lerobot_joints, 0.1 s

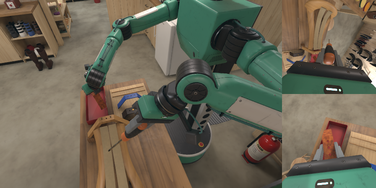R joints 80 -3 -96 57 55 -100 -56, 712 3 177, 27 -51 -82, -89 -46 0, 36. L joints 90 87 -72 117 -93 71 126, 551 459 428, 59 -13 -80, 81 13 58, 29. Torso joints 775. Base. Camera 583 676 798, -16 -67 -73, -96 26 -3
{"right_j1.pos": 80.2, "right_j2.pos": -3.4, "right_j3.pos": -95.8, "right_j4.pos": 57.5, "right_j5.pos": 55.5, "right_j6.pos": -100.1, "right_j7.pos": -55.8, "right_grip.pos": 33, "left_j1.pos": 90.0, "left_j2.pos": 87.3, "left_j3.pos": -71.8, "left_j4.pos": 117.0, "left_j5.pos": -93.4, "left_j6.pos": 70.6, "left_j7.pos": 126.3, "left_grip.pos": 27, "t1.pos": 774.8, "forward.pos": 0.0, "left.pos": 0.0, "turn_left.pos": 0.0}

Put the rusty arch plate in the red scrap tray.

{"right_j1.pos": 77.9, "right_j2.pos": -4.5, "right_j3.pos": -95.2, "right_j4.pos": 50.6, "right_j5.pos": 55.5, "right_j6.pos": -100.5, "right_j7.pos": -52.5, "right_grip.pos": 21, "left_j1.pos": 90.0, "left_j2.pos": 87.4, "left_j3.pos": -71.8, "left_j4.pos": 117.0, "left_j5.pos": -93.3, "left_j6.pos": 70.5, "left_j7.pos": 126.3, "left_grip.pos": 12, "t1.pos": 774.9, "forward.pos": 0.1, "left.pos": 0.1, "turn_left.pos": 0.0}
